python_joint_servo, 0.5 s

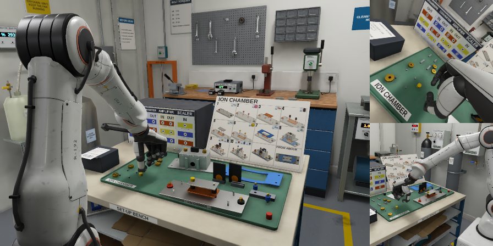R joints -18 11 114 -25 23 21, 627 185 44, -1 -1 -100, 99 14 -1, 10, tips 24 44 155, 25 90 157, 9 61 105, -14 57 94, -31 55 85. Torso joints 439. Base. Camera -169 -343 491, 88 40 -27, 40 -91 -3
arm.servo_j([-0.322, 0.184, 1.996, -0.442, 0.405, 0.358])
arm.gripper.move(0.010)
arm.move_thumb(0.024, 0.044, 0.155)
arm.move_index(0.025, 0.090, 0.157)
arm.move_middle(0.009, 0.061, 0.105)
arm.move_ring(-0.014, 0.057, 0.094)
arm.move_little(-0.031, 0.055, 0.085)
torso.move(0.439)
base.move(0.000, 0.000, 0.000)

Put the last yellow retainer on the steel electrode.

arm.servo_j([-0.361, 0.227, 1.970, -0.507, 0.390, 0.466])
arm.move_index(0.025, 0.088, 0.157)
arm.move_little(-0.030, 0.055, 0.085)
